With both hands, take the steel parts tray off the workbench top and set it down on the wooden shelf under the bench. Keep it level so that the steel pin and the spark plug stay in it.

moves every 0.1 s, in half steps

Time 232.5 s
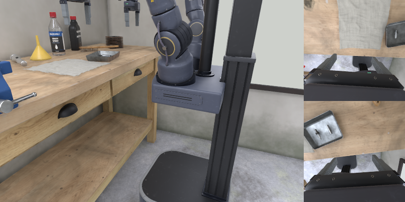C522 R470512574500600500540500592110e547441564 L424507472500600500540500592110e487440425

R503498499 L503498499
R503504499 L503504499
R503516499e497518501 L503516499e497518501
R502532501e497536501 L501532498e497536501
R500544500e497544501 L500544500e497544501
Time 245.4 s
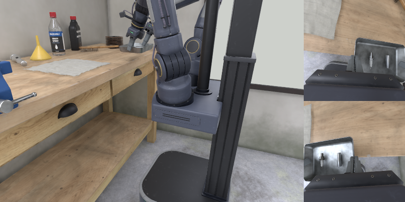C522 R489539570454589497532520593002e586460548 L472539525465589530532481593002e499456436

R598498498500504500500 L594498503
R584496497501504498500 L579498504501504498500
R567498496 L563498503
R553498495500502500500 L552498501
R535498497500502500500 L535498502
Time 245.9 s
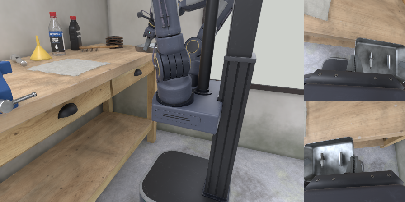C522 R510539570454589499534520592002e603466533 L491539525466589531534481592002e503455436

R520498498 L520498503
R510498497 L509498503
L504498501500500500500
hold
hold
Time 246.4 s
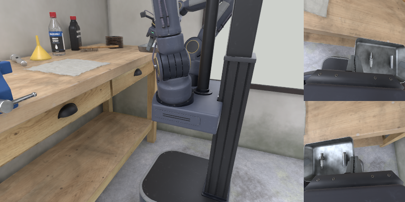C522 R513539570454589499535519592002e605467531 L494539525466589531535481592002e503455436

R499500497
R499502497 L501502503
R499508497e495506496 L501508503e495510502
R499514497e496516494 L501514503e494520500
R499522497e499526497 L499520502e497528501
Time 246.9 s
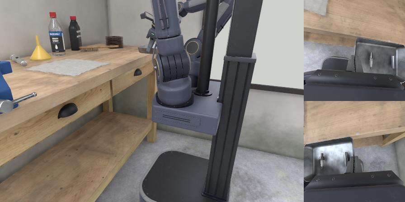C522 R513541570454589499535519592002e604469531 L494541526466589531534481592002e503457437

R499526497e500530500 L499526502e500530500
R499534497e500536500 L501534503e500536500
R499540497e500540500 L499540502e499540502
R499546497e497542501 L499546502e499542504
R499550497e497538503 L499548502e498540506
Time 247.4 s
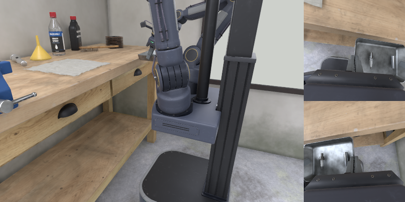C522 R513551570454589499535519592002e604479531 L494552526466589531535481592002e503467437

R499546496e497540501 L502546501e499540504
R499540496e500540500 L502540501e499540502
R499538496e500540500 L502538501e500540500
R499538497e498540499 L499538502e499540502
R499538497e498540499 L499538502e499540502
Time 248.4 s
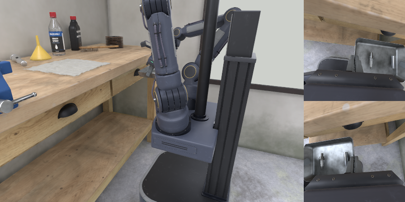C522 R513575570454589499535519592002e604501531 L494575526466589531535481592002e503490438

R499538496e500540500 L500538500e500540500
R499538497e500538500 L499536502e500540500
R499538497e498540499 L501538503e500542500
R499536497e500540500 L501536503e500540500
R499540497e499540502 L501540503e499540502
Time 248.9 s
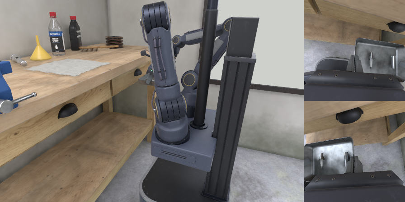C522 R513586570454589499535519592002e604512531 L494586526466589531534481592002e503501437

R499540497e500540500 L501540503e499540502
R499540496e500542500 L501540503e500542500
R499536496e501542498 L500536500e501542498
R499538497e500540500 L499538502e500542500
R499540497e500540500 L501538503e499542502
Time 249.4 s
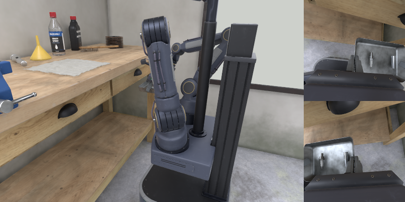C522 R513597570454589499535519592002e604524531 L494598526466589531535481592002e503512437

R499540497e499540502 L501540503e499540502
R499542497e497540501 L501542503e499542502
R499538497e498540499 L499538502e500542500
R499538497e500542500 L499538502e500542500
R499542496e500542500 L502542501e499542502
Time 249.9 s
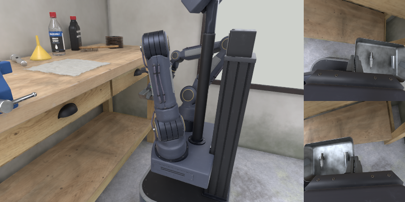C522 R513609570454589499535519592002e604535531 L494609526466589531535481592002e503524437

R499540497e500540500 L502540501e499540502
R499536497e500540500 L501536503e500540500
R499538497e500540500 L499538502e500542500
R499542497e500540500 L499540502e499542502
R499540497e500540500 L501540503e499542502
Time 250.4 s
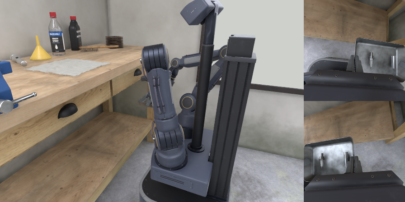C522 R513620570454589499535520592002e604546531 L494620526466589531535481592002e503535437

R499538497e500540500 L501538503e500540500
R499538497e500540500 L501538503e500540500
R499536497e500540500 L501536503e500540500
R499532497e501542498 L501532503e501540498
R499526497e503542497 L499526502e499540496
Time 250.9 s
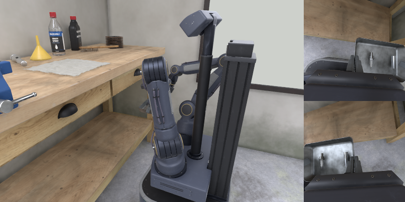C522 R513631570454589499535519592002e604558531 L494631526466589531534481592002e503546437

R499520497e501530498 L499518502e499530497
R499512497e500516500 L499512502e500516500
R499506497e500506500 L501506503e499506502
hold
hold
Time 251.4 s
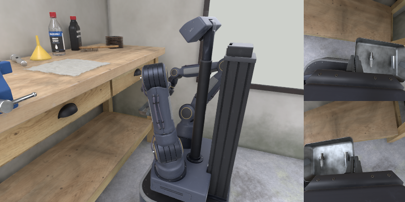C522 R513634570454589499535519592002e604562531 L494634526466589531534481592002e503551437

hold
R497502503 L497502508
R493506508 L495506513
R487514519 L490512524
R481520530 L483520532
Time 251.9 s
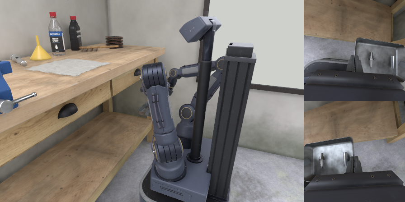C522 R511636573454589499535520592002e602561533 L493636529466589531535481592002e502551440

R472530539500500500500 L475530542
R463540546 L466540550
R456550553500498500500 L460550556500498500500
R451558557 L454558560
R446564558 L449564561502498501500
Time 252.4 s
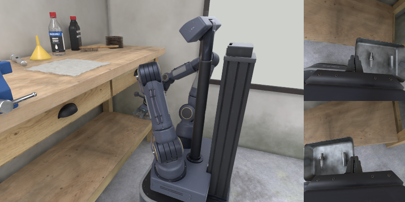C522 R500650587454589498534520592002e584555549 L482650543466589531534481592002e497554457

R444566557 L448566558
R442570556500498500500 L448568558502498501500
R445570555 L448568558
R446570553 L447570556502498501500
R444572552 L447570556
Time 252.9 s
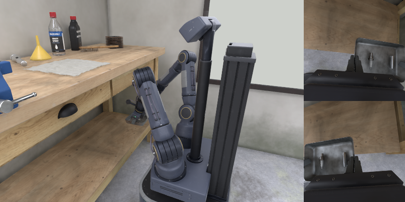C522 R485669602454589497533520592002e555558567 L467669558466589531533481593002e491565478

R444572551502498501500 L446570553
R445572549 L448570552
R443576548 L447574549500498500500
R446574545 L450572546
R447574543 L451574544502498501500
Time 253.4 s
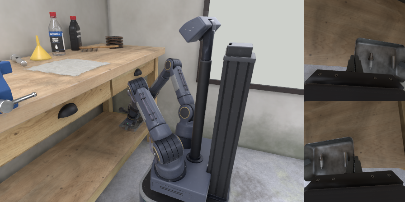C522 R471689616454589497532520593002e535573584 L453689572466589530532481593002e483582495

R453572539 L455570539
R462562529 L464558532
R468556525 L470552526500498500500e476562526
R475544517500498500500 L477542517e481550517
R482536509 L483534511e489540513
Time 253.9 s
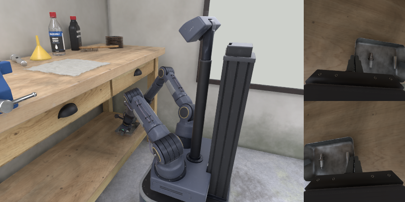C522 R462704623454589497532519593002e525588594 L445705579466589530531481593002e476599503

R490526505 L491522507e497526509
R494516500 L495512502e497516508
Le499508504
R499502497 L500500500
hold
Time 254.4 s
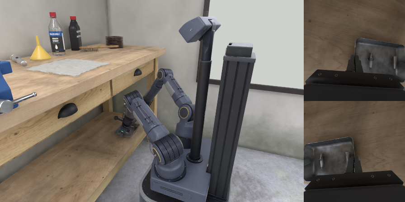C522 R461708624454589497532520593002e523592595 L443708579465589530531481593002e476603504

R501498498
hold
R501502498 L500500500
R501508498 L500506500
R501510498 L500508500
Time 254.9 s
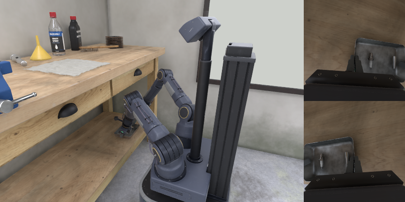C522 R461709624454589497532520593002e523593596 L444709579466589530531481593002e476604505

R499508497 L500508500
R501510498 L500508500
R501510498 L500508500
R501498498 L501498498500500500500
L501496498
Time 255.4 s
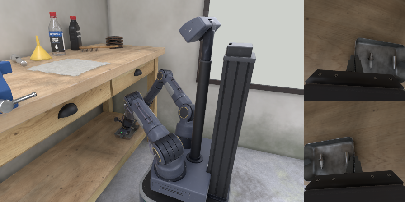C522 R461710624454589497532520593002e523594596 L443710579465589530532481593002e476605505

hold
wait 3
R501498498500500500526 L502498501500498500526
hold
hold
hold
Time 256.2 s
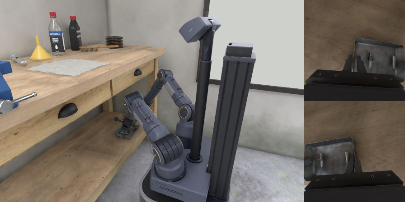C522 R461710624454589497532520593006e523594596 L444710580465589530531481593022e476605505

hold
hold
R502496501
R504490501 L503492497
R508482501500500500540 L506482494502500501540
